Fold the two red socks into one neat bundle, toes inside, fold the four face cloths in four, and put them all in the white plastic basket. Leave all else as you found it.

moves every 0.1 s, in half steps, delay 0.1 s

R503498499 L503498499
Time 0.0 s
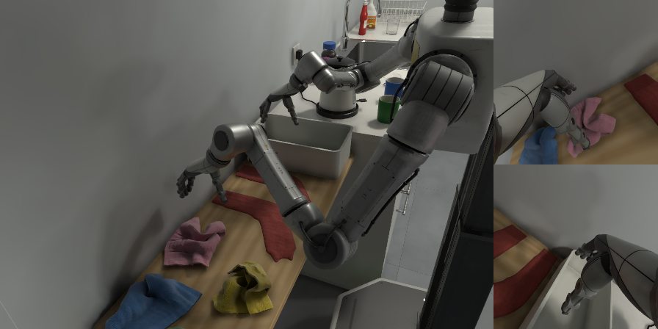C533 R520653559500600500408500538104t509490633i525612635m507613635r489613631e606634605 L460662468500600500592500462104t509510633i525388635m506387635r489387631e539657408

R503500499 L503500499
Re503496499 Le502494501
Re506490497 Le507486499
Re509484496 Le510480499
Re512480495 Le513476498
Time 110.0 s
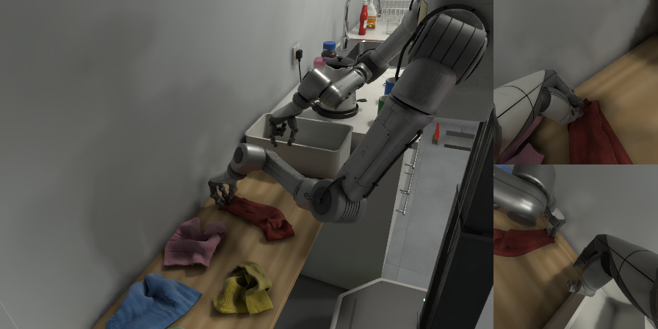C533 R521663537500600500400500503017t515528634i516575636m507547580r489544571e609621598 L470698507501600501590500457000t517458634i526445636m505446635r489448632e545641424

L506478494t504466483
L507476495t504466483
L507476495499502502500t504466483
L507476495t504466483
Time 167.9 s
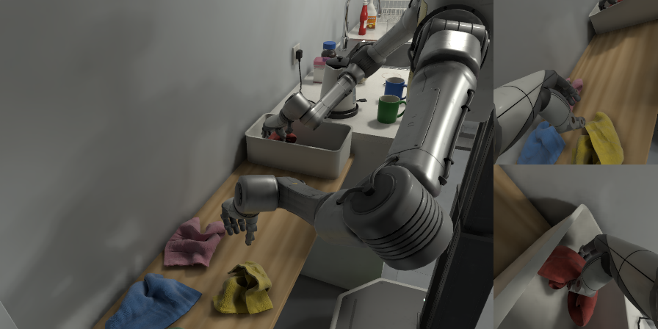C533 R517689584514595528411500545029t515529634i525574635m506574635r488569631e607617602 L488668431500600500547500412035t514475634i525424635m507424635r489424632e543581342

R498508495490498506500
R498508495487500507500
R499510497487500507500e507498504
R501510498487500507500
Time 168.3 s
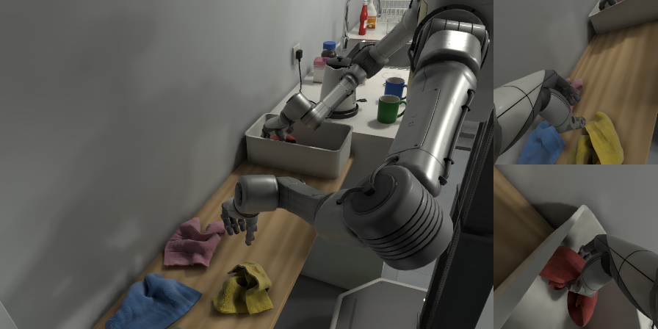C533 R516692582510597521410500544029t515529634i525574635m506574635r488569631e609617602 L488668431500600500547500412035t514475634i525424635m507424635r489424632e543581342

R500510500487500507500
R502508501487500507500
R502508501487500507500
R502510501487500507500
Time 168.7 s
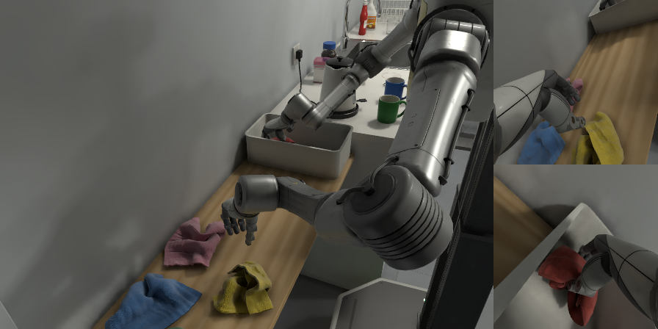C533 R516694582506599512410500544029t515529634i525574635m506574635r488569631e612617603 L488668431500600500547500412035t514475634i525424635m507424635r489424632e543581342

R504510502487500507500
R503508504487500507500
R504506502490500506500
R504506502493500505500
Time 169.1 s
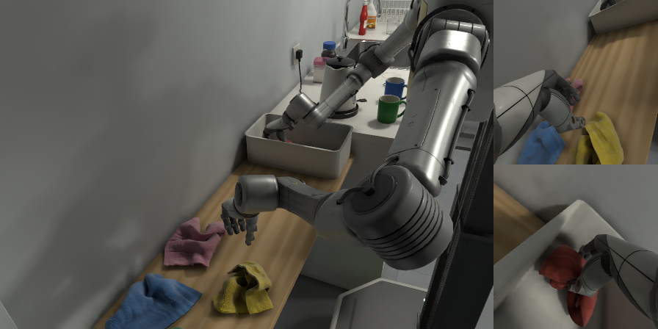C533 R515696582501600503410500544029t515529634i525574635m506574635r488569631e616618603 L488668431500600500547500412035t514475634i525424635m507424635r489424632e543581342

R502504501494500503500
hold
hold
hold
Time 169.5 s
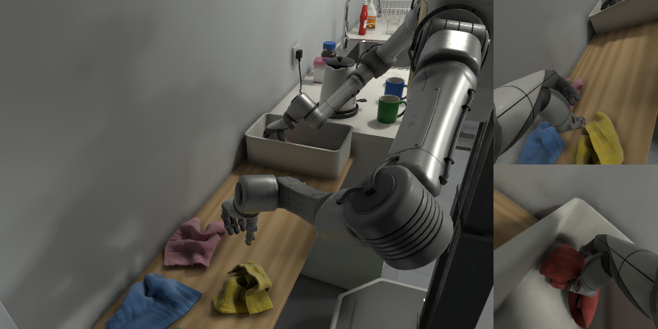C533 R515697582499600500410500544029t515529634i525574635m506574635r488569631e617618604 L488668431500600500547500412035t514475634i525424635m507424635r489424632e543581342

hold
hold
R503500499
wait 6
R504498500501500498500t500499500i500501500m500501500r500501500
R507496499t498489502i501511502m500511501r500512502
R507496499t495473502i500524502m500525502r500527503
Rt495467500i500530501m500530501r501531501
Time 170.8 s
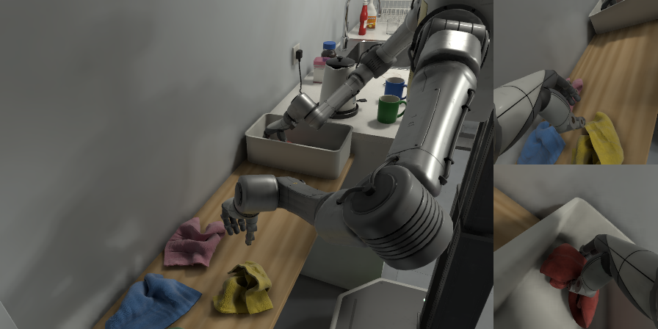C533 R516697582500600500410500544034t515527634i525577636m506577636r488572632e617618604 L488668431500600500547500412035t514475634i525424635m507424635r489424632e543581342

Rt496475498i500526498m500522500r501524500
Rt498485497m500515498r500517498
Rr500511498
hold
